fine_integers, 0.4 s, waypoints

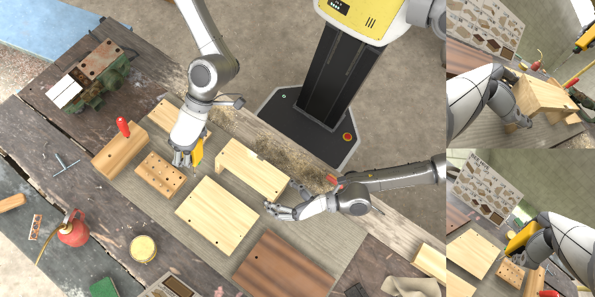R 730 -102 1133, 2 1 -100, 100 9 2, 35, tips 14 24 134, 26 75 136, 8 76 135, -12 46 61. L 598 116 891, -2 -94 -33, -100 2 0, 85, tips 10 0 134, 26 -103 137, 7 -100 136, -10 -100 132. Base. Camera 999 182 2055, -33 -23 -92, -61 79 2
73014,-10183,113341,21106,23173,379,3531,1424,2415,13390,2582,7540,13564,808,7590,13519,-1158,4635,6057,59849,11580,89138,14359,-14635,10176,8538,1026,19,13409,2569,-10295,13741,739,-9984,13613,-1039,-10002,13155,0,0,0

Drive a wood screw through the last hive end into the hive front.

68187,-1246,113848,21109,23167,308,2037,2124,6812,11590,2260,5073,12763,623,5310,12600,-1107,4618,6049,59866,11611,89131,14371,-14651,10183,7042,226,-4783,12809,2499,-8724,13944,645,-8186,13468,-1033,-9208,13171,3,0,-2
